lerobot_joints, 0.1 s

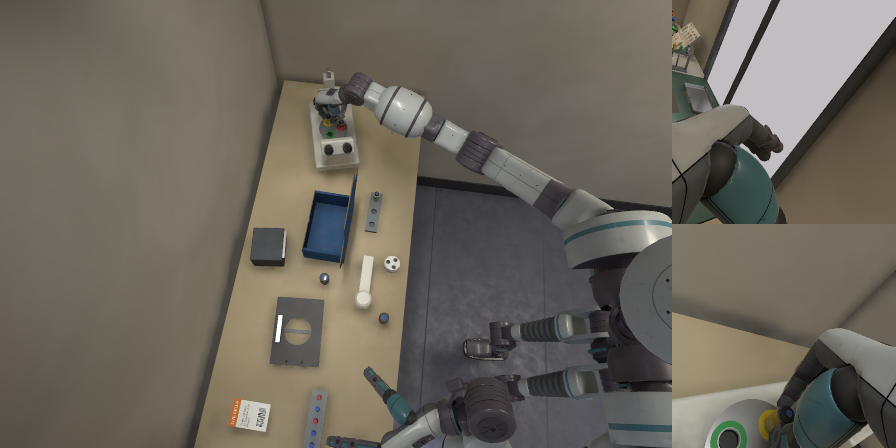R joints 63 50 -7 49 35 -61 9, 782 -846 106, 1 0 -100, 82 -57 1, 8, tips 20 37 154, 24 76 155, 9 55 88. L joints 83 35 -29 133 20 -115 120, 690 179 578, 78 -42 -47, -47 -88 1, 119, tips 21 14 152, 30 -130 154, 6 -130 154. Torso joints 493. Base. Camera 709 177 1518, 2 -38 -92, -100 -2 -2
{"right_j1.pos": 63.4, "right_j2.pos": 50.1, "right_j3.pos": -6.9, "right_j4.pos": 48.7, "right_j5.pos": 35.1, "right_j6.pos": -60.5, "right_j7.pos": 9.1, "right_grip.pos": 7, "right_thumb_x.pos": 19.8, "right_thumb_y.pos": 37.3, "right_thumb_z.pos": 153.6, "right_index_x.pos": 24.2, "right_index_y.pos": 75.7, "right_index_z.pos": 154.5, "right_middle_x.pos": 8.9, "right_middle_y.pos": 55.4, "right_middle_z.pos": 87.7, "left_j1.pos": 82.8, "left_j2.pos": 35.0, "left_j3.pos": -28.9, "left_j4.pos": 133.1, "left_j5.pos": 19.6, "left_j6.pos": -114.7, "left_j7.pos": 120.1, "left_grip.pos": 100, "left_thumb_x.pos": 21.4, "left_thumb_y.pos": 13.6, "left_thumb_z.pos": 151.9, "left_index_x.pos": 29.9, "left_index_y.pos": -129.7, "left_index_z.pos": 153.6, "left_middle_x.pos": 5.8, "left_middle_y.pos": -130.2, "left_middle_z.pos": 154.5, "t1.pos": 493.0, "forward.pos": 0.0, "left.pos": 0.0, "turn_left.pos": 0.0}

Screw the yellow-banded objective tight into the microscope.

{"right_j1.pos": 63.4, "right_j2.pos": 50.1, "right_j3.pos": -7.0, "right_j4.pos": 48.8, "right_j5.pos": 35.1, "right_j6.pos": -60.7, "right_j7.pos": 9.2, "right_grip.pos": 8, "right_thumb_x.pos": 21.6, "right_thumb_y.pos": 34.9, "right_thumb_z.pos": 152.6, "right_index_x.pos": 23.8, "right_index_y.pos": 80.2, "right_index_z.pos": 154.6, "right_middle_x.pos": 8.9, "right_middle_y.pos": 55.4, "right_middle_z.pos": 87.8, "left_j1.pos": 82.7, "left_j2.pos": 35.0, "left_j3.pos": -28.9, "left_j4.pos": 133.1, "left_j5.pos": 19.6, "left_j6.pos": -114.7, "left_j7.pos": 120.1, "left_grip.pos": 100, "left_thumb_x.pos": 21.4, "left_thumb_y.pos": 13.6, "left_thumb_z.pos": 151.9, "left_index_x.pos": 29.9, "left_index_y.pos": -129.7, "left_index_z.pos": 153.6, "left_middle_x.pos": 5.8, "left_middle_y.pos": -130.2, "left_middle_z.pos": 154.5, "t1.pos": 493.1, "forward.pos": 0.0, "left.pos": 0.0, "turn_left.pos": 0.0}
